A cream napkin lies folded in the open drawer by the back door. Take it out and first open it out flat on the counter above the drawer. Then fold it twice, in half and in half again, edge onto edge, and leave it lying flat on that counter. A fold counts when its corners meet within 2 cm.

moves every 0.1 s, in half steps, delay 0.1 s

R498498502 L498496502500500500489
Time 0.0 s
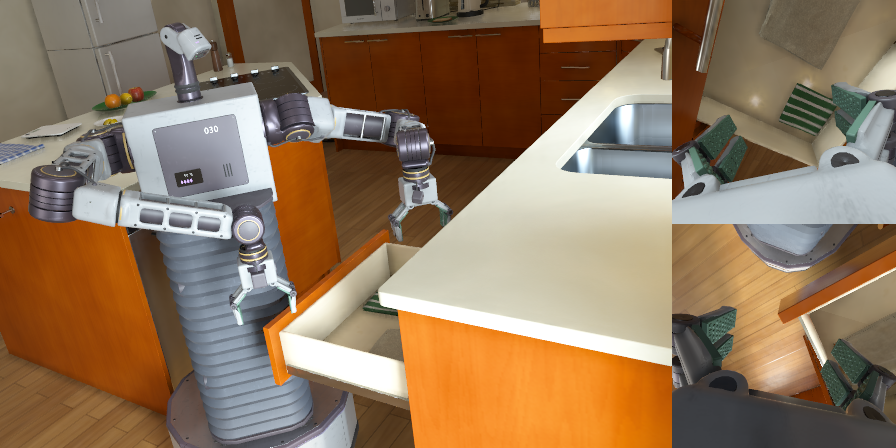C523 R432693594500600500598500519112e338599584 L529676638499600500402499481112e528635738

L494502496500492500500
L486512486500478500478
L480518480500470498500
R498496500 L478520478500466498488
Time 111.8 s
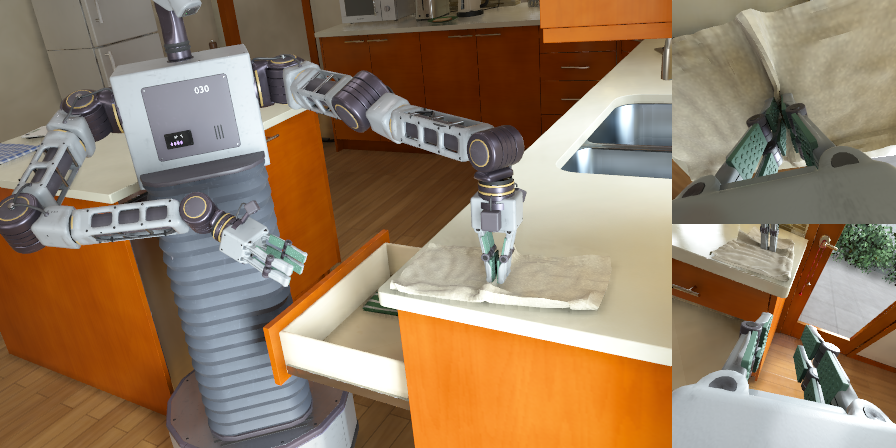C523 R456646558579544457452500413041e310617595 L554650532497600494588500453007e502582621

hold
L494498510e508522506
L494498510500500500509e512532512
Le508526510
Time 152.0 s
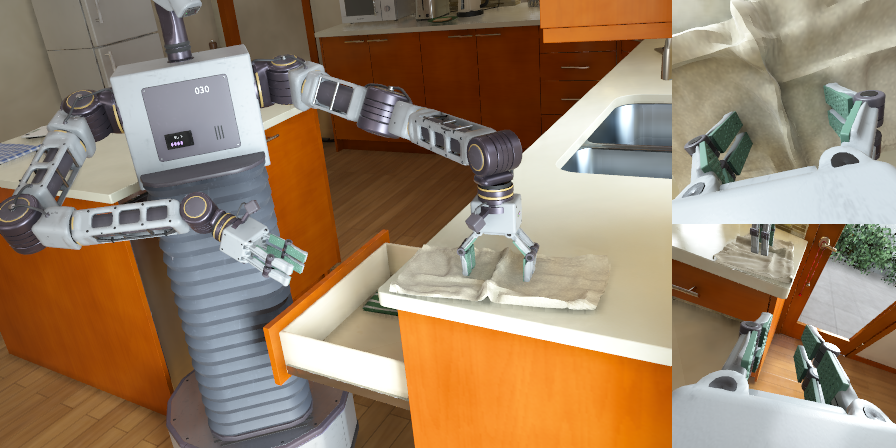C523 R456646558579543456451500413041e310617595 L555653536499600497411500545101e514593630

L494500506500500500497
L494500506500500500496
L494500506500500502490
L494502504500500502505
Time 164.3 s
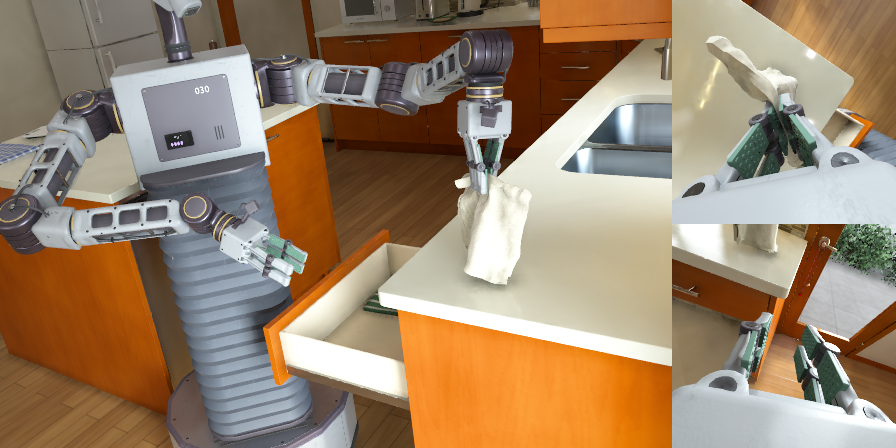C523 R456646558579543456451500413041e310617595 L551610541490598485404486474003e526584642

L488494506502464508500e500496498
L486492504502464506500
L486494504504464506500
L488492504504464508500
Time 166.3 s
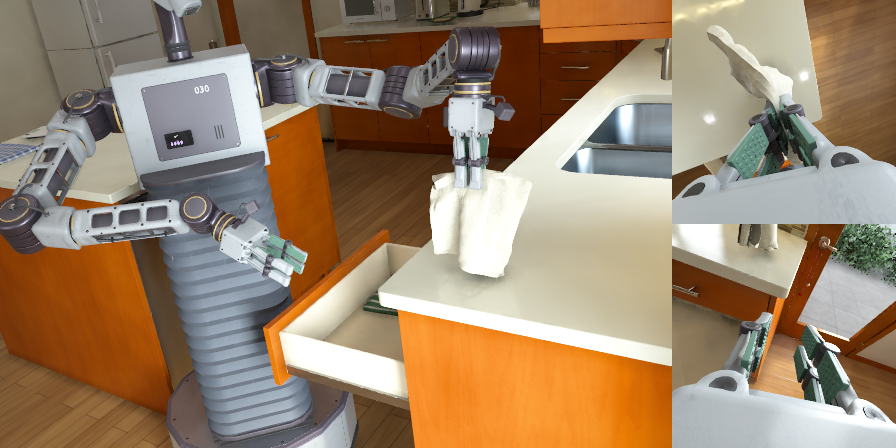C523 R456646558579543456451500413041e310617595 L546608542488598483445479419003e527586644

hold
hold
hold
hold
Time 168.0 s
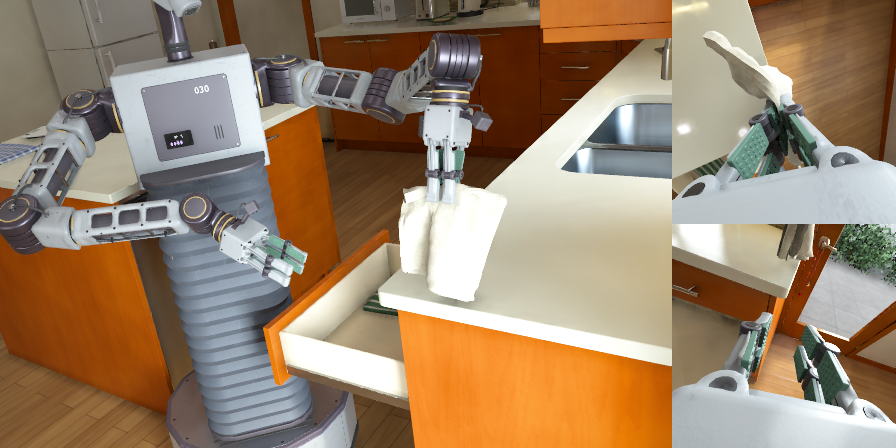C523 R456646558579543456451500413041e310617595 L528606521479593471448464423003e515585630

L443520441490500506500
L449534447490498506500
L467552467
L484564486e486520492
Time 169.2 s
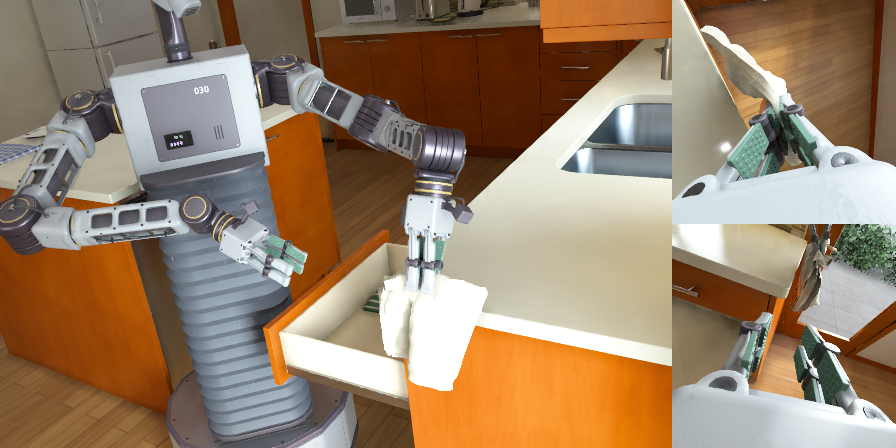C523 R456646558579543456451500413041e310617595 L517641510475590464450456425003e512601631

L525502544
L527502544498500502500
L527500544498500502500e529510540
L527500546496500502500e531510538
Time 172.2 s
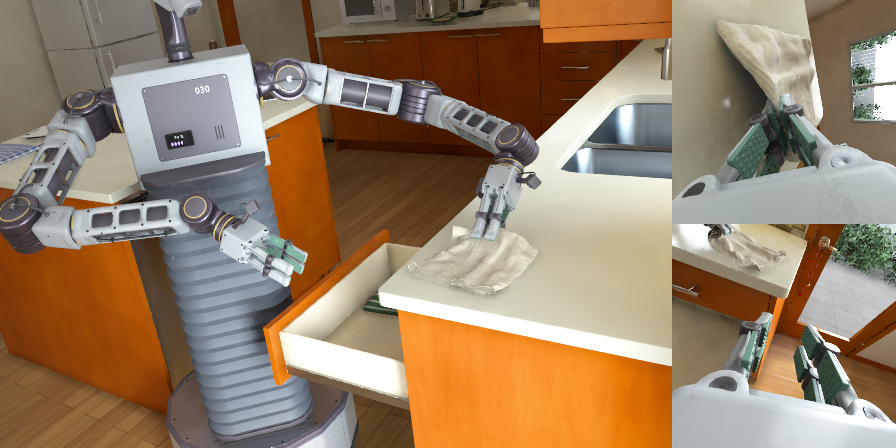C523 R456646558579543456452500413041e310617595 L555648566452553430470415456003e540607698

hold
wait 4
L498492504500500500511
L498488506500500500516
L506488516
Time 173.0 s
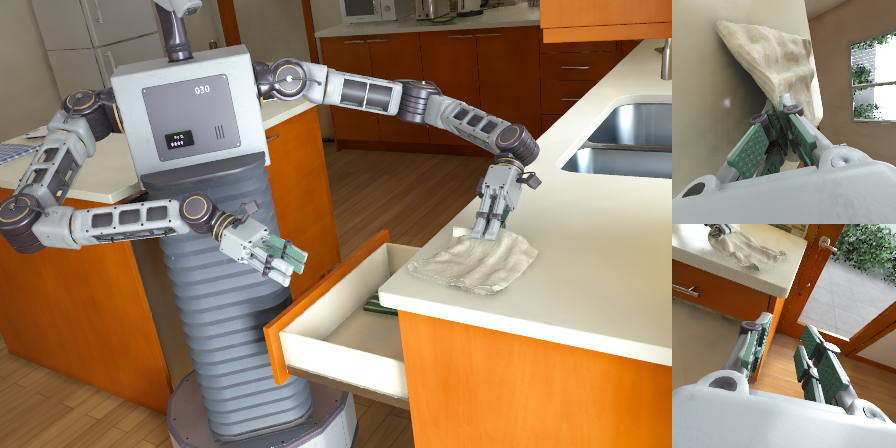C523 R456646558579543456451500413041e310617595 L555648566452553430471415456011e540607698

L516490530
L525490542
L525490546
L521484544e506470522
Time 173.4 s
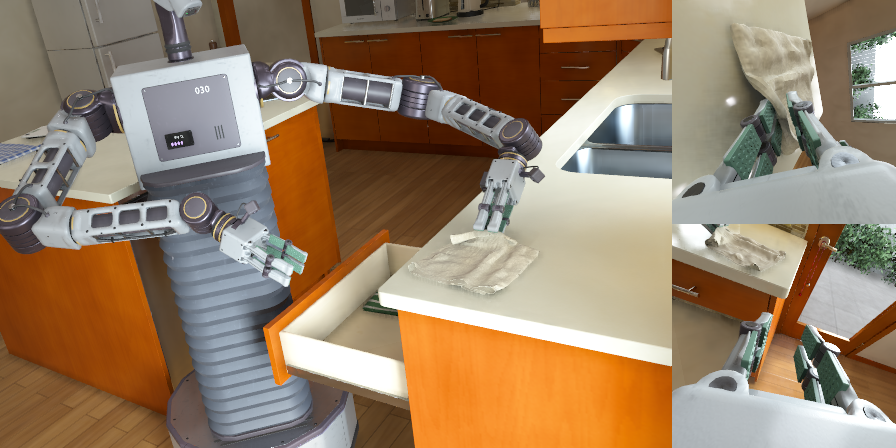C523 R456646558579543456452500413041e310617595 L560647572453553430471415456019e541602703

L513478536e508458518
L508472532e504468518
L502466528e500488516
L498460526e498502516
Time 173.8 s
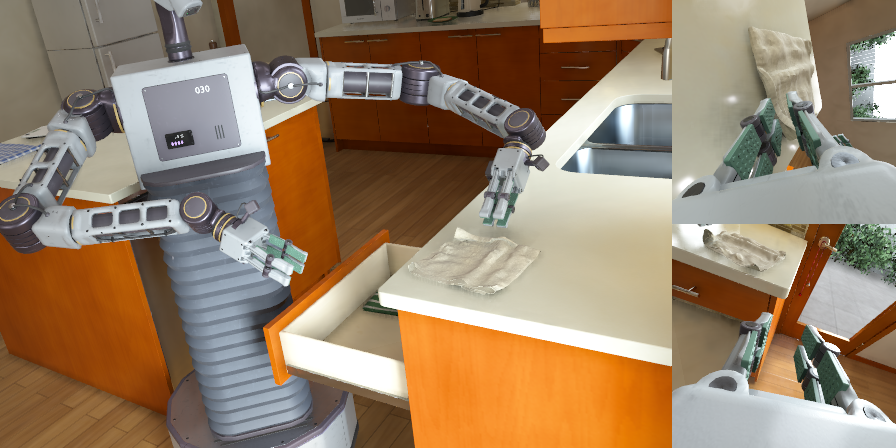C523 R456646558579543456451500413041e310617595 L564642579453553430471415456019e542595708

L496468518e498506510
L494484510e498504504
Le500502496
hold
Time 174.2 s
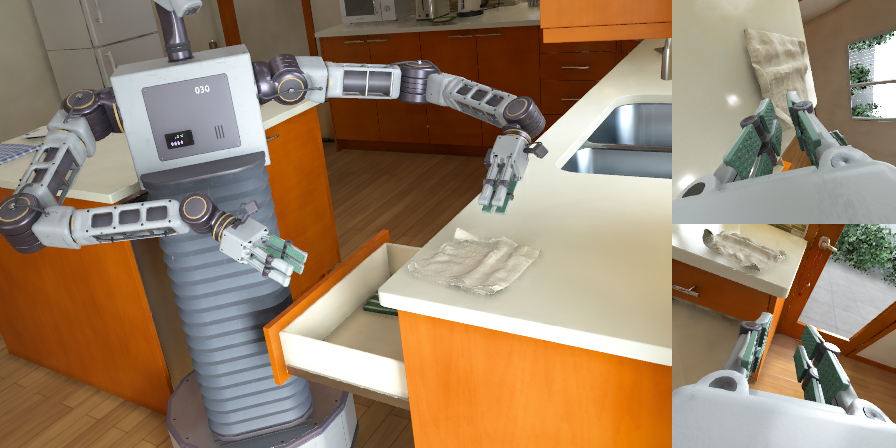C523 R456646558579543456452500413041e310617595 L564638581453553430471415456019e542597710

hold
hold
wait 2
L496494506
hold
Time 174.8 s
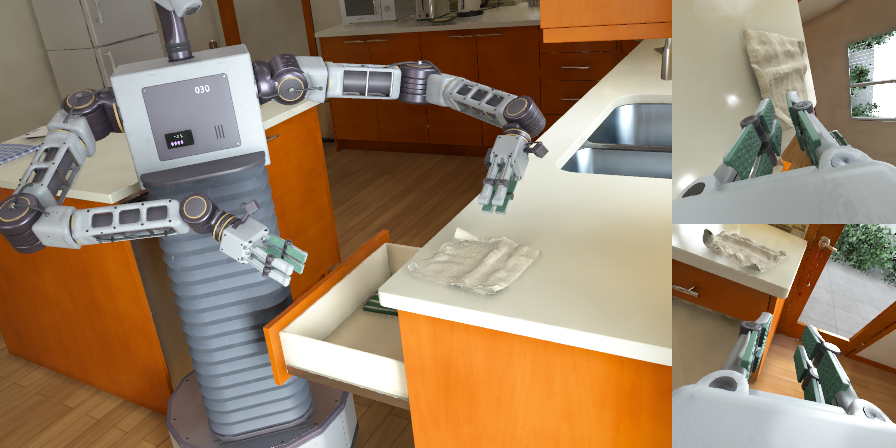C523 R456646558579543456452500413041e310617595 L564638581453553430471415456019e542597710

hold
L478494492510500492500
L462490481520500486495
L460486479522502486500e514394470
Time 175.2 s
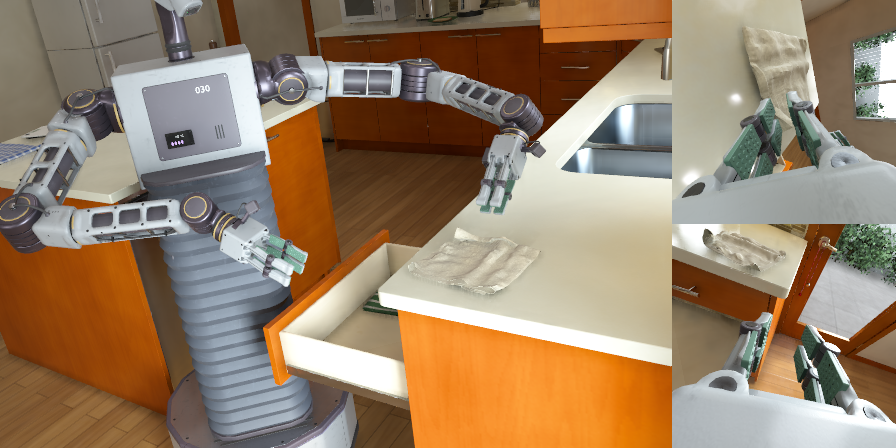C523 R456646558579544456451500413041e310617595 L560637579455560434467420450018e543591708

L468492486518500488500e511384464
L476492490516498488500e501394466
L470494490518500488500e497416458
L462494483522502486500e491416444
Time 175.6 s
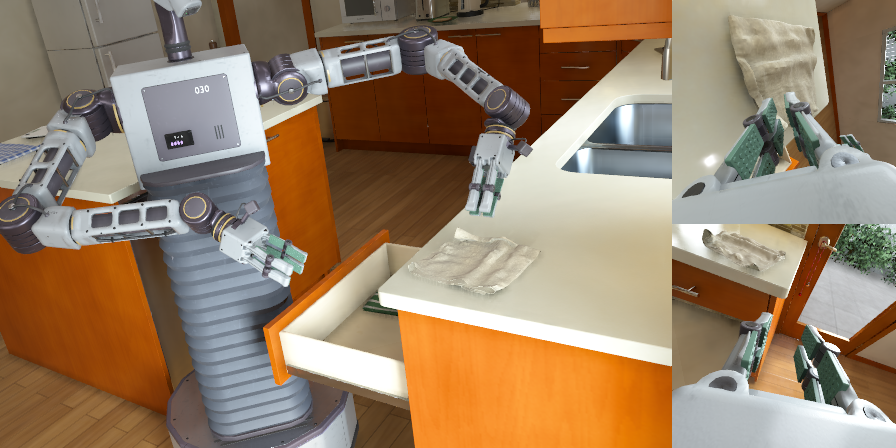C523 R456646558579543456452500413041e310617595 L555637575462572443460431440014e544570701

L454498475526500482496e487418428
L452504471528500480500e479418416
L456510473528500480495
L460514475530500482500
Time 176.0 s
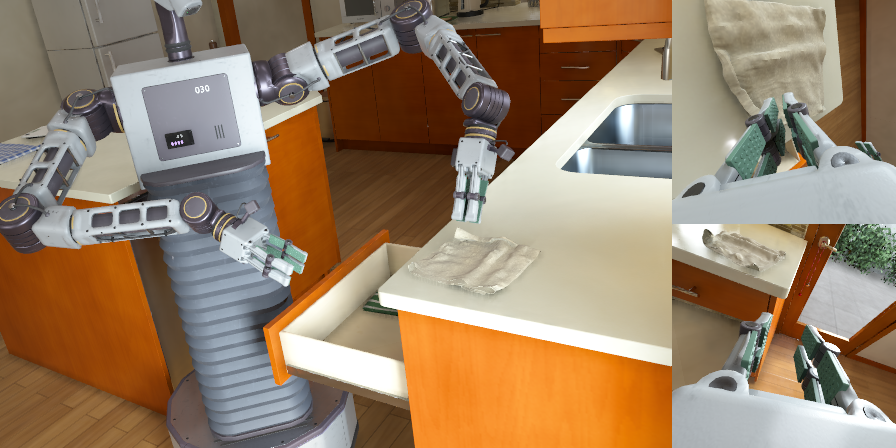C523 R456646558579543456451500413041e310617595 L546638569473587459451451428006e540552685

L464520479526500482500
L474534490520500486500
L490542506516500490500
L510530524516500488500
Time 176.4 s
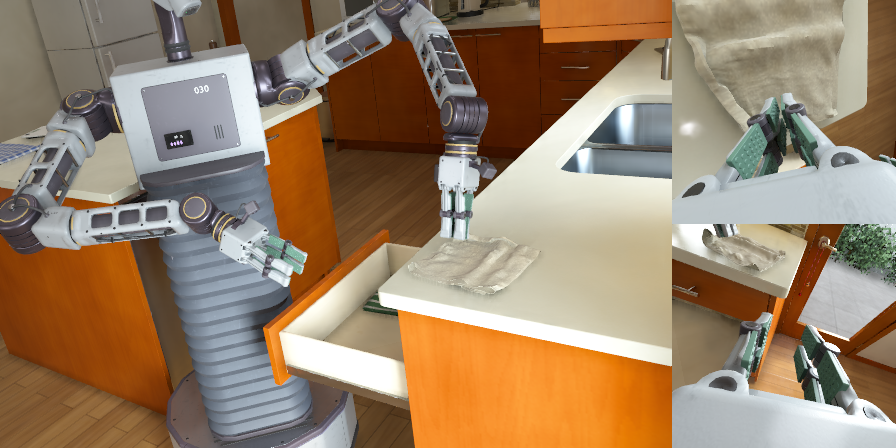C523 R456646558579543456451500413041e310617595 L541646566482595475447469421006e534545670

L521514536520500486500
L521502538522500484500
L519500536524500482500
L516500530524500484500e483496466
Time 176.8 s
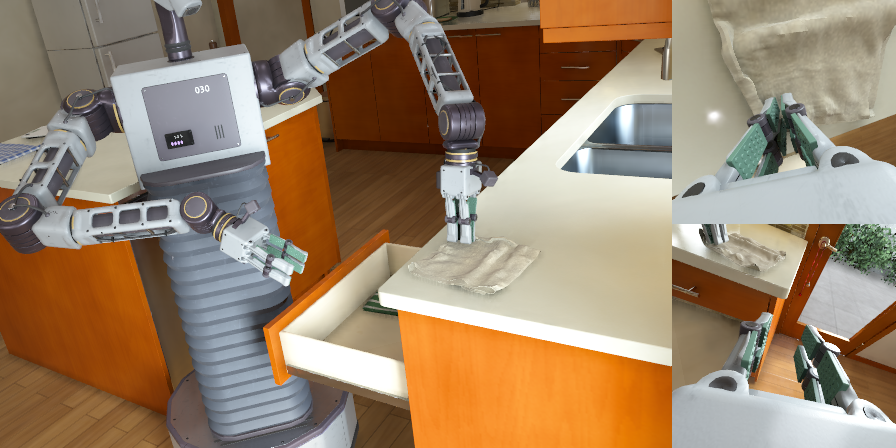C523 R456646558579543456451500413041e310617595 L546649573493599490444488418006e530541665

L514502522520500486500e488504470
L508508516512500492500
R498496502 L502510510
L500504506
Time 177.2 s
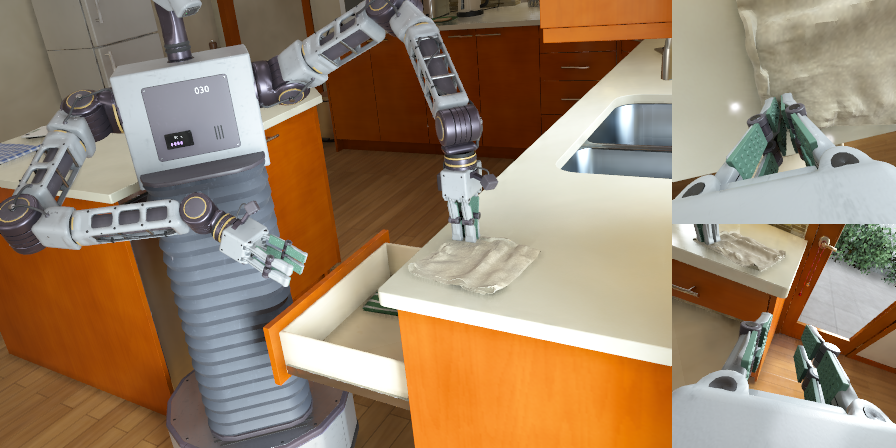C523 R456646558579544456452500413041e310617595 L548651577500600500444500417006e528541662

hold
hold
hold
hold
L500466500496500492504
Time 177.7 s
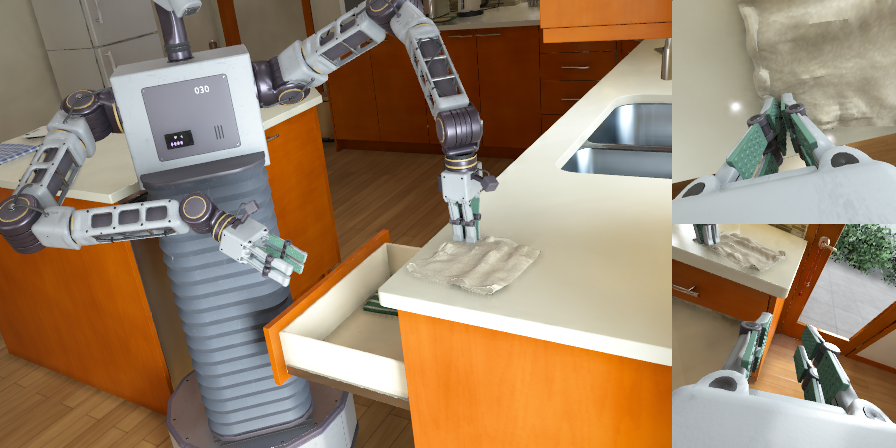C523 R456646558579543456451500413041e310617595 L548651577500600500444500417006e528541662

L506438492492500486515
L525436464488500482500
L547454435486500480511e494514468
L563474419488500482500
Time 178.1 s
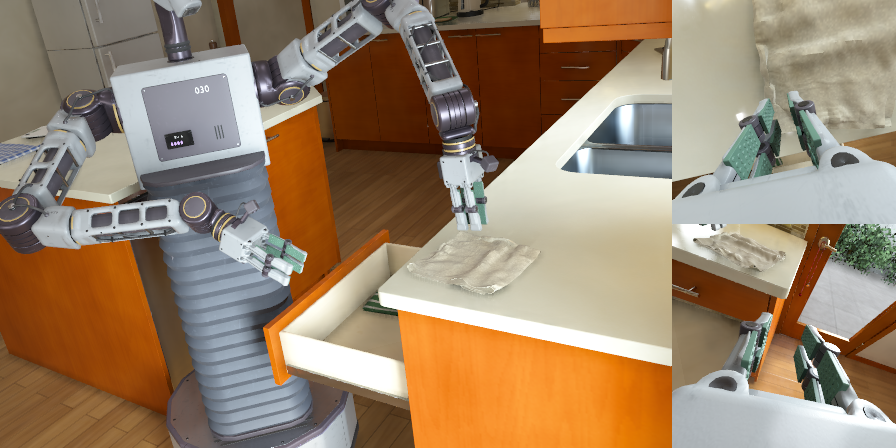C523 R456646558579543456451500413041e310617595 L554640569512599492444500417029e526538662

L569490415488500482511
L565498417488500482500
L557504427488500484500
R496496504500500500500 L535524455492500490500
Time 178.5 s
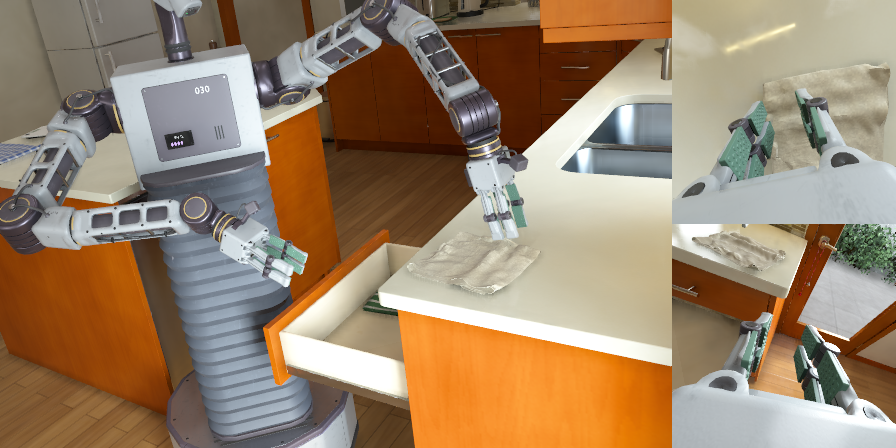C523 R456646558579544456452500413041e310617595 L569640551524596484444500417040e523546649

L512542484
L500542498
R498496502 L498530502
L502518498
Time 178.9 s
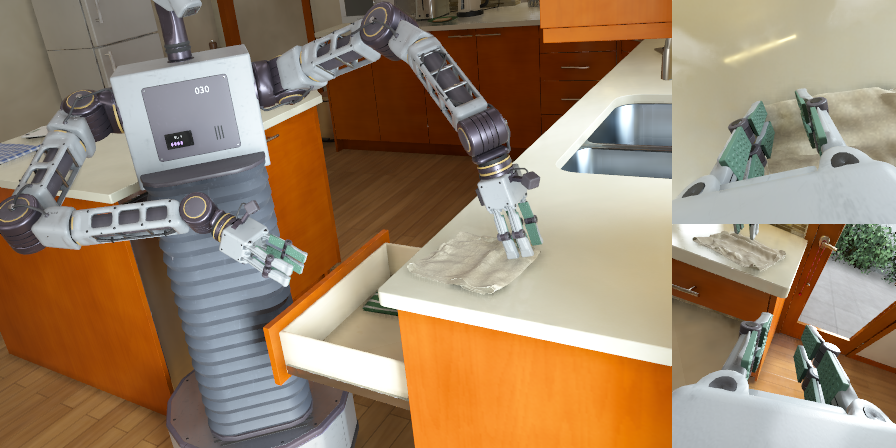C523 R456646558579544456451500413041e310617595 L571648549525595483444500417040e523552645

L508508494
L512502490
L514502490
L510502492
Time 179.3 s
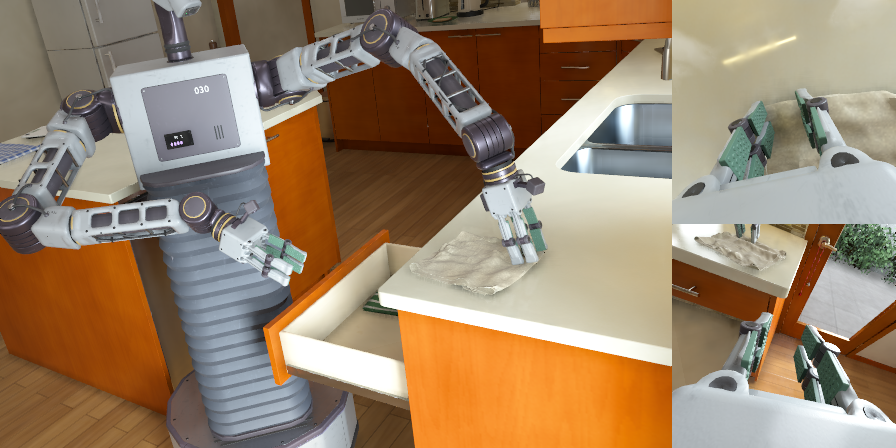C523 R456646558579544456451500413041e310617595 L574649546525595483444500417040e522556642

hold
hold
hold
L498502504
L494490508500500500490
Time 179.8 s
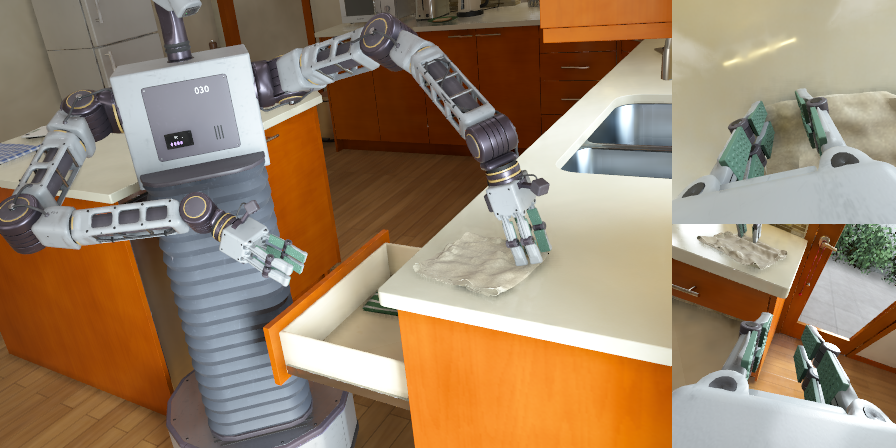C523 R456646558579544456452500413041e310617595 L575649546525595483444500417040e522557642

L486466514500500500490
L476454522500500506490
L466462531502500520489
L461482537506502530481e516508516
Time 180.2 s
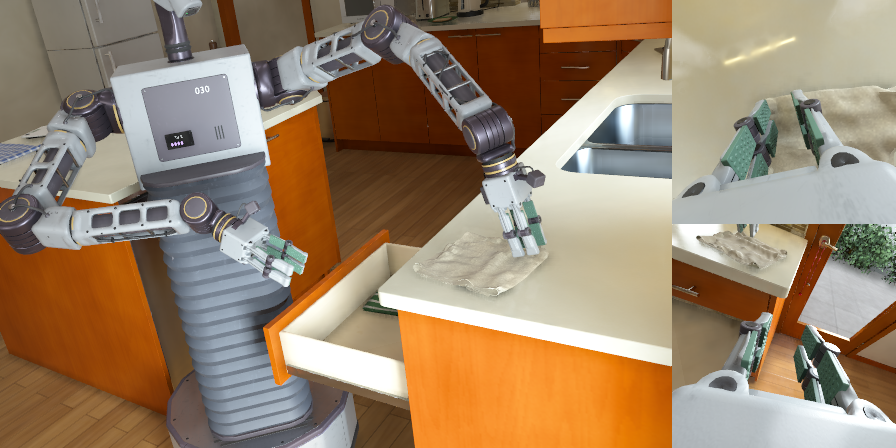C523 R456646558579544456452500413041e310617595 L571643548522596483444498417027e525551648

L459492539507504534500e516512514
L459502537507502534500
L467512537506502528497
L481522536506502518500
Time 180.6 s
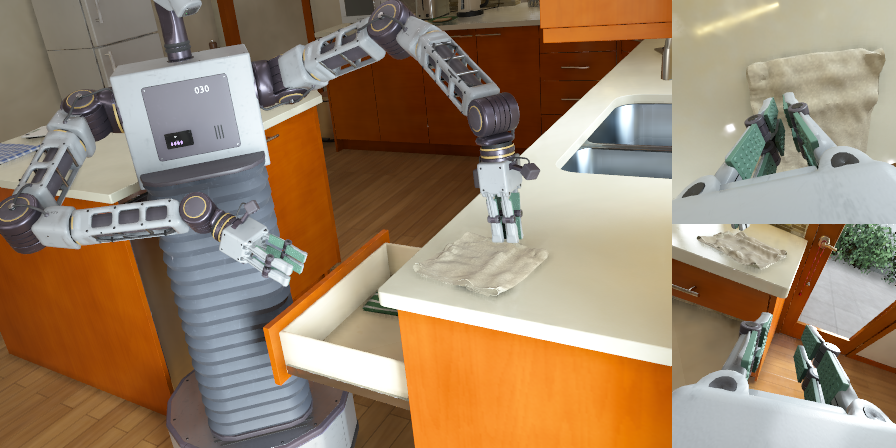C523 R456646558579544456451500413041e310617595 L563643556498599487444489418008e529553653

L499522536510500504500
L511520536514500494500
L515512534516500488500
L512510528514500490500
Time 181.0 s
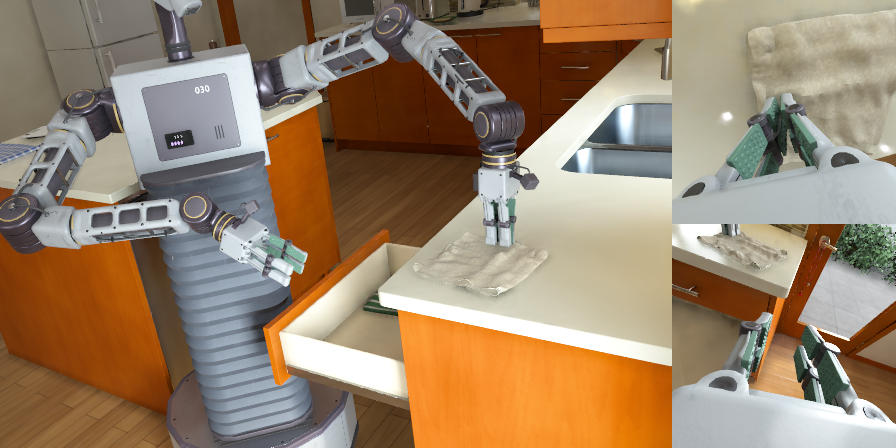C523 R456646558579544456451500413041e310617595 L564649563497600495444494417006e529554653

L506510518
L502510510
L500504506
hold
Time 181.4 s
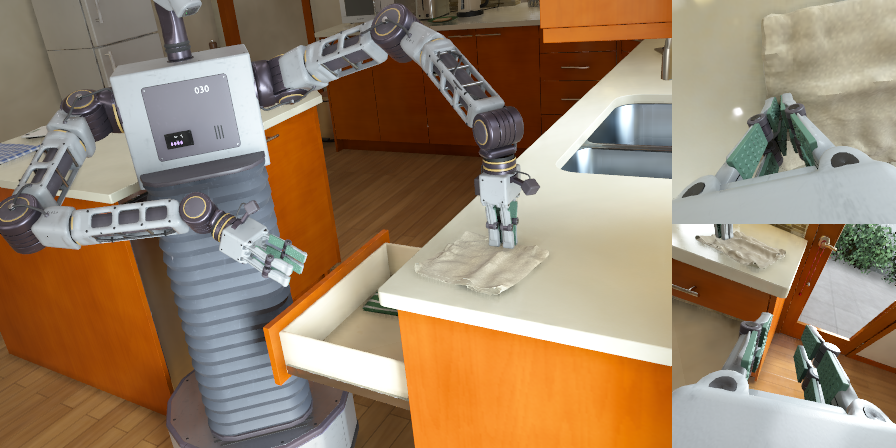C523 R456646558579544456451500413041e310617595 L565651566500600500444500417006e529554653

hold
L494472502500488500505
L488446502500478500509
L478438498500470500500
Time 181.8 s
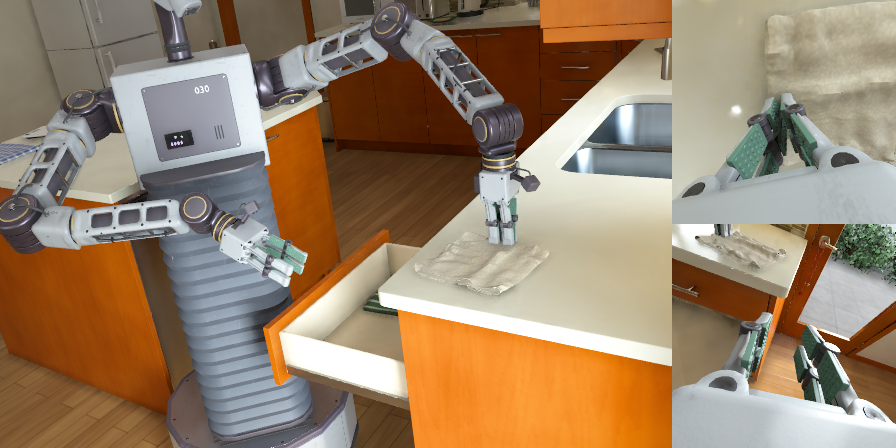C523 R456646558579544456452500413041e310617595 L565646566500600499451499413006e529551654

L466450497502466500510
L462470493502464500500
L462486493500464500511
L464492493500464500500
